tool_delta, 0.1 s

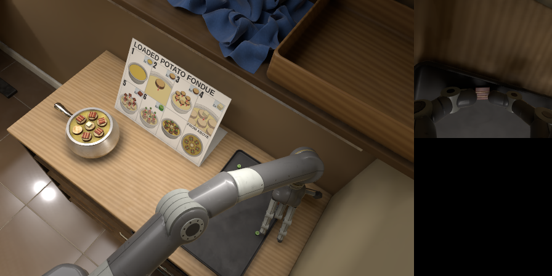R 340 1113 381, -3 100 -9, -33 -9 -94, 15, tips 0 -21 158, 30 122 159, 0 18 160, -30 122 159. Base. Camera 1923, 7 87 50, 100 -8 0

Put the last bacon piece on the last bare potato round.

R499501495500500500496t500501499i500495504m500497499r500495503 B500500500
